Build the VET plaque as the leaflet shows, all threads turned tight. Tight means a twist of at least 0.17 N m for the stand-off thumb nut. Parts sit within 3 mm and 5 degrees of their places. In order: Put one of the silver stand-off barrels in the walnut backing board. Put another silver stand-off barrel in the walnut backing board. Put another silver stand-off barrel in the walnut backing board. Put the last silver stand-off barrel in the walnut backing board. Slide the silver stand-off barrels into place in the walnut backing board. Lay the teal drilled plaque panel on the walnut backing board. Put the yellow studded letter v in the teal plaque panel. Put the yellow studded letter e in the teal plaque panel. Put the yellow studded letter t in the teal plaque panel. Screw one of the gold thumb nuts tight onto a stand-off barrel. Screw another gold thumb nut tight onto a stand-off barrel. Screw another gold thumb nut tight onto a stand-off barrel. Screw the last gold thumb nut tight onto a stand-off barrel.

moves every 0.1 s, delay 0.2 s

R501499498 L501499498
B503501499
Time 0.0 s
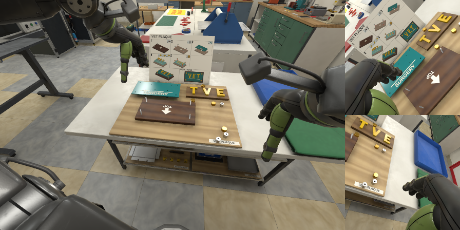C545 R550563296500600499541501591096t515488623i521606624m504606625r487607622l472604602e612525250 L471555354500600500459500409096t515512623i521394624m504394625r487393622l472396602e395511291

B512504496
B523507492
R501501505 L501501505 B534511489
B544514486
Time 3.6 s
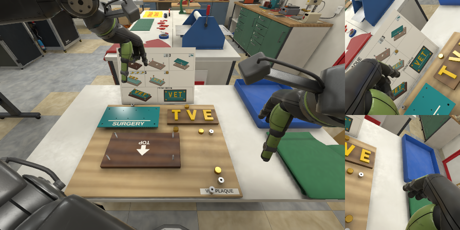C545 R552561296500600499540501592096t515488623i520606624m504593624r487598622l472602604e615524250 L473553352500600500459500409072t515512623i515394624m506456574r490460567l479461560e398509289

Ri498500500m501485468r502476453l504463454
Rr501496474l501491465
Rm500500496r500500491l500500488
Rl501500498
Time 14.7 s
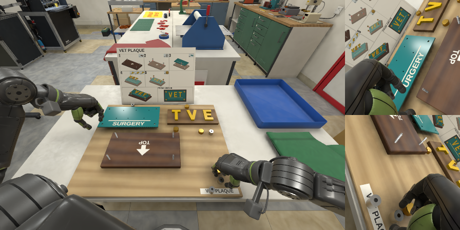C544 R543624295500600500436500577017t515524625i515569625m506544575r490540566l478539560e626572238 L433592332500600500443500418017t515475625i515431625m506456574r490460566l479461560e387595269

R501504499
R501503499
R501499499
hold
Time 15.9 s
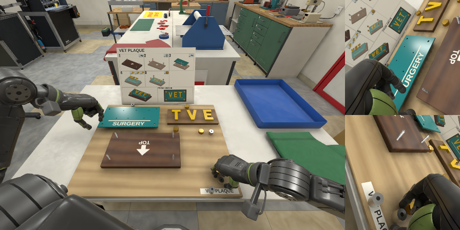C544 R543627295500600500436500577017t515525625i515569625m506544575r490540566l478539560e626574238 L433592332500600500443500418017t515475625i515431625m506456574r490460566l479461560e387595269

Rt500504500i500495500
Rt500504500i500495500
Ri500495500
Rt500503499i500496499m500500499r500500499
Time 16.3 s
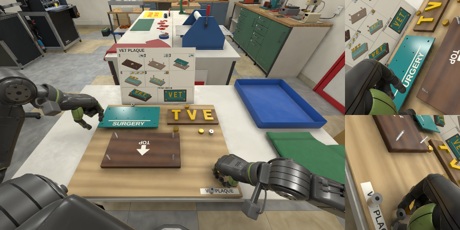C544 R543626295500600500436500577008t515531625i516563626m506544575r490540566l478539560e626574238 L433592332500600500443500418017t515475625i515431625m506456574r490460566l479461560e387595269

Rt500508497i501493497m500500497r500500497l500500498
R500500499t501510497i502491497l501500497
Rt501511497i502491497m500500497r500500497
Rm500500497r500500497l501501497
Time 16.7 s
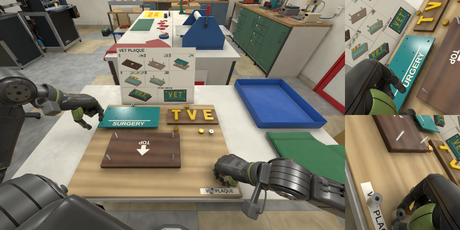C544 R543626295500600500436500577006t515532624i515561625m506544573r490540565l478539559e626574238 L433592332500600500443500418017t515475625i515431625m506456574r490460566l479461560e387595269

Ri501490497m500500497r500500497
Rm500500497r500500497l501501498
Rm500500497r500500497l500500498
Rt501511497m500500497l500500498
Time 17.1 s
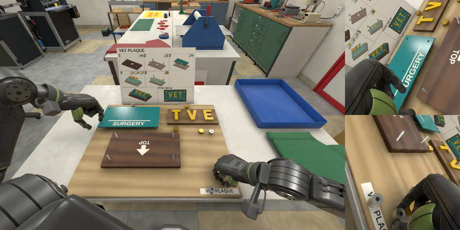C544 R543626295500600500436500577005t515532624i516561625m506544569r490540561l479540555e625574238 L433592332500600500443500418017t515475625i515431625m506456574r490460566l479461560e387595269

Rm500500497r500501497l500500498
hold
R502499499m500500497l500501498
R503499499
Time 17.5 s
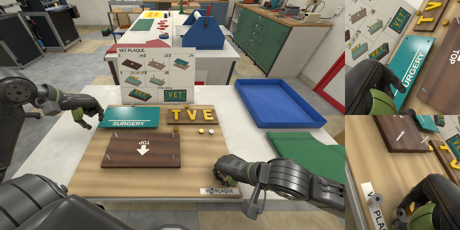C544 R543626295500600500436500577005t515533624i516561625m506544566r490541558l479540553e625574238 L433592332500600500443500418017t515475625i515431625m506456574r490460566l479461560e387595269

Rm500501498r500501499
hold
hold
R500487500r499502499l500501500
R500473500
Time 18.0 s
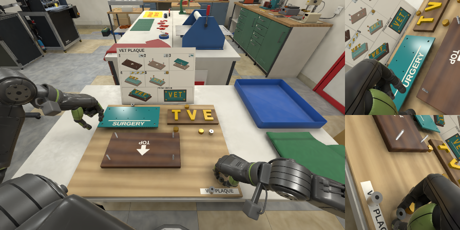C544 R544626295500600500436500577005t515533624i516561625m506545563r490542556l478541551e626573238 L433592332500600500443500418017t515475625i515431625m506456574r490460566l479461560e387595269

R499460500
R496454503
R485462516499499500500
R474476529e478487544
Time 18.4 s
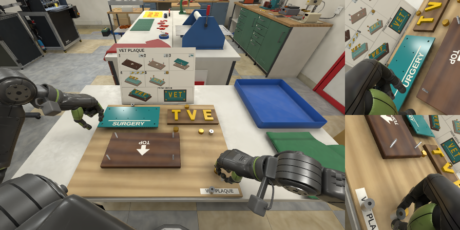C544 R544616295500600500436500577006t515533624i516561625m506545563r490543556l478542551e626568239 L433592332500600500443500418017t515475625i515431625m506456574r490460566l479461560e387595269

R467489537e471493548
R465497539e469498544
R465499539
R465499539
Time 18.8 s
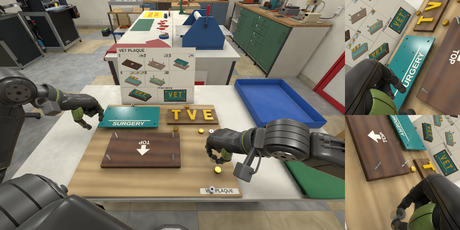C544 R533605307500600499435501576006t515533624i516561625m506545563r490543556l478542551e618562256 L433592332500600500443500418017t515475625i515431625m506456574r490460566l479461560e387595269

R465499538
R465500539
R466500538
R468500535
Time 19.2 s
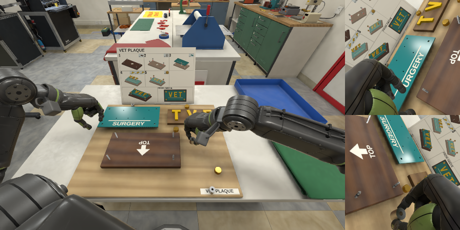C545 R518605324501600499435501576006t515533624i516561625m506545563r490543556l478542551e602562272 L433591332500600500443500418017t515475625i515431625m506456574r490460566l479461560e387595268

R477504526e471500514
R487508515501501501500e482501508
R496506506e492503503
hold
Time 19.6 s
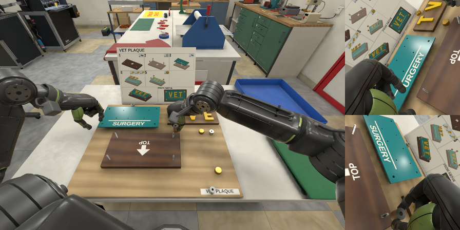C545 R506605341501600499435501576006t515533624i516561625m506545563r490543556l478542551e587561284 L435591334500600500443500418017t515475625i515431625m506456574r490460566l479461560e389593271

R501499499
hold
hold
R500501498
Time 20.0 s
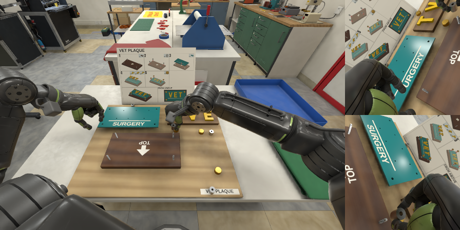C545 R503608341500600499436500577006t515533624i516561625m506545563r490543556l478542551e584563282 L433592332500600500443500418017t515475625i515431625m506456574r490460566l479461560e388595268

R500503497
R501503496
R501503496
R501504497
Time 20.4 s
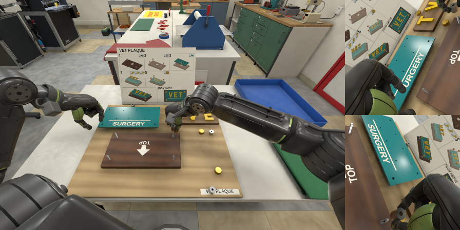C545 R504608343500600499436500577006t515533624i516561625m506545563r490543556l478542551e586563285 L435591334500600500443500418017t515475625i515431625m506456574r490460566l479461560e389594271

R501504498
R501504498
R501504498
R501504499
